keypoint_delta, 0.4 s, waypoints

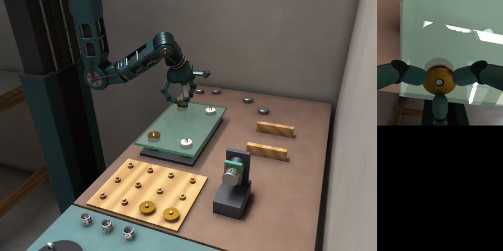R -44 554 1103, -2 100 -2, -67 -3 -74, 33, tips 0 -26 136, 21 12 136, -20 12 136. Base. Camera 619, -2 51 86, 100 3 0

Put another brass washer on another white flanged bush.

R500508500491499489510500511t500504498i493495495m506496496
